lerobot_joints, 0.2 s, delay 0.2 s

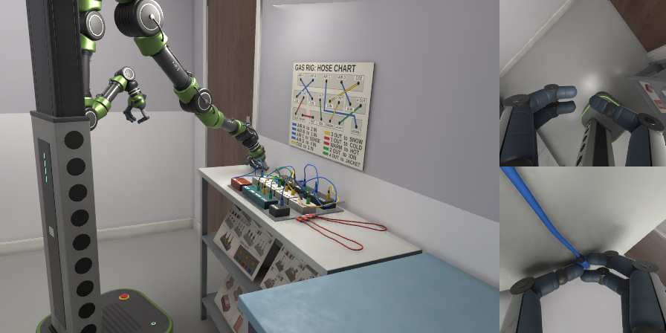R joints -7 37 32 -32 -44 -56, 767 -132 855, 52 37 -77, -17 93 33, 0, tips 0 -7 126, 12 13 131, -12 3 127. L joints 26 -14 141 27 -109 100, 358 341 1058, 11 33 -94, 48 -84 -24, 16, tips 0 17 130, 12 -16 131, -12 -16 130. Torso joints 743. Base. Camera -594 -1443 1334, 68 69 -24, 72 -70 3
{"right_j1.pos": -7.2, "right_j2.pos": 37.2, "right_j3.pos": 31.9, "right_j4.pos": -32.4, "right_j5.pos": -44.1, "right_j6.pos": -56.3, "right_grip.pos": 0, "right_thumb_x.pos": 0.0, "right_thumb_y.pos": -7.3, "right_thumb_z.pos": 126.5, "right_index_x.pos": 11.5, "right_index_y.pos": 13.3, "right_index_z.pos": 130.5, "right_middle_x.pos": -11.5, "right_middle_y.pos": 3.1, "right_middle_z.pos": 127.1, "left_j1.pos": 25.9, "left_j2.pos": -14.3, "left_j3.pos": 140.6, "left_j4.pos": 27.2, "left_j5.pos": -109.5, "left_j6.pos": 100.1, "left_grip.pos": 13, "left_thumb_x.pos": 0.0, "left_thumb_y.pos": 17.1, "left_thumb_z.pos": 129.8, "left_index_x.pos": 11.5, "left_index_y.pos": -16.0, "left_index_z.pos": 130.7, "left_middle_x.pos": -11.5, "left_middle_y.pos": -16.1, "left_middle_z.pos": 130.5, "t1.pos": 743.4, "forward.pos": 0.0, "left.pos": 0.0, "turn_left.pos": 0.0}

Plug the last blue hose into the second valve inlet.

{"right_j1.pos": -7.3, "right_j2.pos": 36.0, "right_j3.pos": 34.8, "right_j4.pos": -31.6, "right_j5.pos": -45.7, "right_j6.pos": -57.5, "right_grip.pos": 0, "right_thumb_x.pos": 0.0, "right_thumb_y.pos": -1.8, "right_thumb_z.pos": 123.9, "right_index_x.pos": 11.5, "right_index_y.pos": 2.2, "right_index_z.pos": 125.5, "right_middle_x.pos": -11.5, "right_middle_y.pos": 0.8, "right_middle_z.pos": 126.2, "left_j1.pos": 25.9, "left_j2.pos": -14.2, "left_j3.pos": 140.6, "left_j4.pos": 27.2, "left_j5.pos": -109.5, "left_j6.pos": 100.2, "left_grip.pos": 13, "left_thumb_x.pos": 0.0, "left_thumb_y.pos": 17.6, "left_thumb_z.pos": 130.0, "left_index_x.pos": 11.5, "left_index_y.pos": -15.5, "left_index_z.pos": 131.1, "left_middle_x.pos": -11.5, "left_middle_y.pos": -15.3, "left_middle_z.pos": 130.9, "t1.pos": 743.3, "forward.pos": 0.0, "left.pos": 0.0, "turn_left.pos": 0.0}
